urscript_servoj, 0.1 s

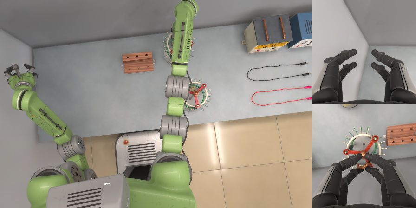R joints 13 61 13 39 61 -149 -36, 681 -336 266, 0 0 -100, 10 100 0, 4, tips 19 -11 146, 18 9 146, -18 10 146, -18 -9 146. L joints 20 -19 83 78 26 -110 104, 560 415 388, 67 42 -61, 22 -90 -38, 34, tips 18 25 147, 18 -25 147, -18 -26 146, -18 27 146. Torso joints 738. Base. Camera 235 -180 1345, 11 1 -99, -11 -99 -2
servoj([0.2277, 1.0686, 0.2246, 0.6846, 1.0690, -2.6047, -0.6317]) # right
rq_move(247) # right
set_thumb([0.019, -0.011, 0.146]) # right
set_index([0.018, 0.009, 0.146]) # right
set_middle([-0.018, 0.010, 0.146]) # right
set_ring([-0.018, -0.009, 0.146]) # right
servoj([0.3458, -0.3265, 1.4438, 1.3671, 0.4488, -1.9213, 1.8213]) # left
rq_move(186) # left
set_thumb([0.018, 0.025, 0.147]) # left
set_index([0.018, -0.025, 0.147]) # left
set_middle([-0.018, -0.026, 0.146]) # left
set_ring([-0.018, 0.027, 0.146]) # left
set_torso([0.738])
set_base([0.000, 0.000, 0.0000])

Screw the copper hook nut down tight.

servoj([0.2279, 1.0390, 0.3254, 0.5869, 1.0212, -2.5455, -0.1914]) # right
rq_move(237) # right
set_thumb([0.019, -0.011, 0.147]) # right
set_index([0.018, 0.013, 0.148]) # right
set_middle([-0.018, 0.011, 0.147]) # right
set_ring([-0.018, -0.013, 0.147]) # right
rq_move(187) # left
